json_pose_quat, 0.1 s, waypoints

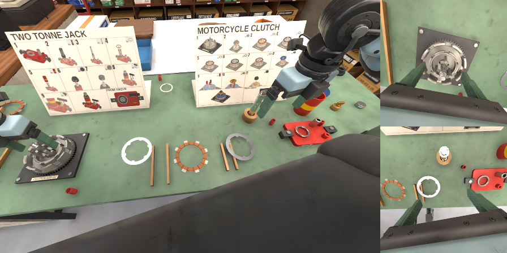R 376 -341 178, -1 0 -100, 0 -100 0, 110. L 525 378 84, -1 1 -100, -19 -98 -1, 88. Base. Camera 204 -21 477, 53 -16 -83, -30 -95 0
{"right": {"position": [0.376, -0.341, 0.178], "rotation": [0.002, -1.000, 0.000, 0.004], "gripper": 0.110}, "left": {"position": [0.525, 0.378, 0.084], "rotation": [0.006, -0.995, 0.096, 0.005], "gripper": 0.088}, "base": [0.000, 0.000, 0.000]}

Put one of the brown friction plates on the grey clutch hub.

{"right": {"rotation": [0.000, -1.000, 0.000, 0.000]}, "left": {"position": [0.522, 0.362, 0.125], "rotation": [0.008, -0.995, 0.096, 0.001], "gripper": 0.089}}
